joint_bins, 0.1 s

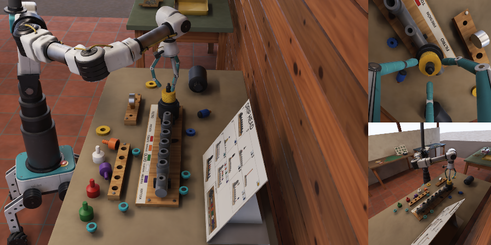R joints 105 64 -87 85 -87 101 103, 565 -372 167, 1 2 -100, -15 99 1, 59, tips 0 -35 199, 31 18 199, -32 19 199. Torso joints 269. Base. Camera 132 -1836 1024, 27 78 -56, 95 -31 2

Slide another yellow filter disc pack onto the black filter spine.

128 134 129 137 129 129 131 100 128 128 128 128 128 128 128 128 128 128 128 128 128
